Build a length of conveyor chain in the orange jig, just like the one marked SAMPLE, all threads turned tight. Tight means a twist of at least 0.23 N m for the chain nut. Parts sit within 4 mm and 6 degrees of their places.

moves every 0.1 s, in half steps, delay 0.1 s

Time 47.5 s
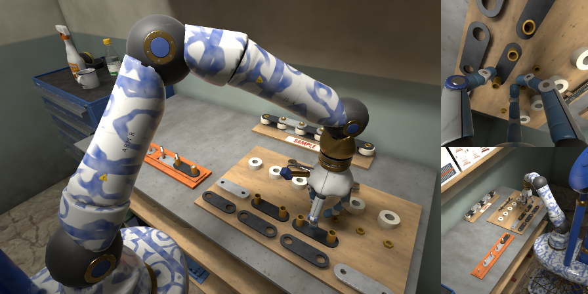C535 R549622349500600500564500577028t500457646i511506646m490506646e476523344

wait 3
R498512498
R497526496
R500532498
R500532500
R500526500
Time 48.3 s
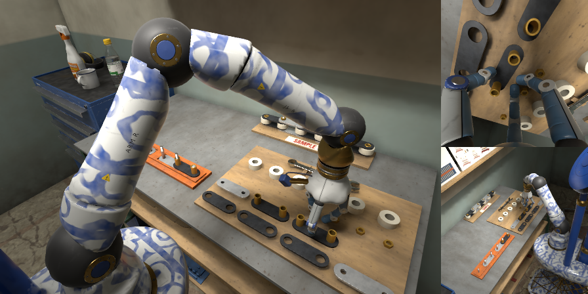C535 R549628349500600500563500577028t500457646i511506646m490506646e478525345

R500516498
hold
R500502500
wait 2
Rt500502500i498499500m502499500
Rt500505500i496498500m504498500
hold
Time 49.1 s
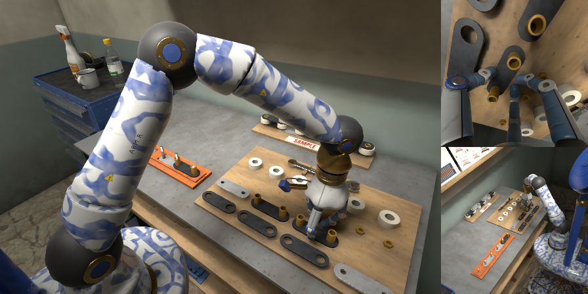C535 R549630349500600500564500577027t500457646i510505646m491505646e479526346

Rt500505500i496498500m504497500
Rt500505500i496498500m504498500
Rt500505500i496498500
Rt500505500
Rt500503500i495498497m506497497
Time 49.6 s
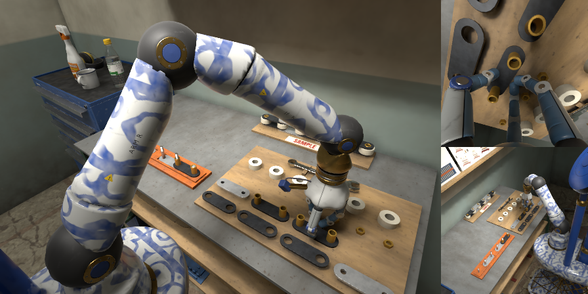C535 R549630348500600500564500577018t500463647i507503648m494503648e479526346

Rt500511497i484492489m517491489
R500502500500500498500t500521492i473486478m528485477
Rt500529487i467482468m534481466
Rm533481467
R500498500
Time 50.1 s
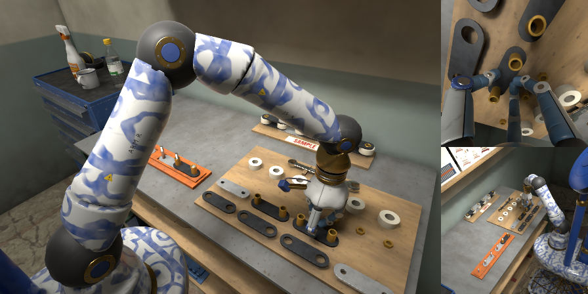C535 R549630348500600500563500577015t500465646i505503646m496503647e478526346

R500486500
R498468500
R491446506t500528488
R482430515
R461428531
